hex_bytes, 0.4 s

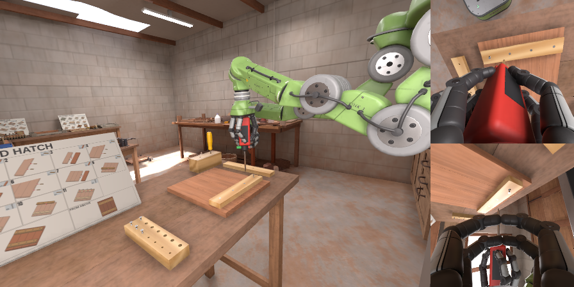R 134 209 863, -10 64 -76, 99 0 -13, 0, tips 18 -8 130, 18 5 130, -18 6 130, -18 -7 130. L 105 150 750, 3 100 4, -80 5 -60, 18, tips 21 16 144, 18 -18 145, -18 -16 145, -18 17 145. Base. Camera 364, -1 21 98, 100 6 0

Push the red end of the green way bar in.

800800800800800800FFF80080080080080080080080080080080080082E86080481082FB98F9F800800800800800800800800800800800800800800800
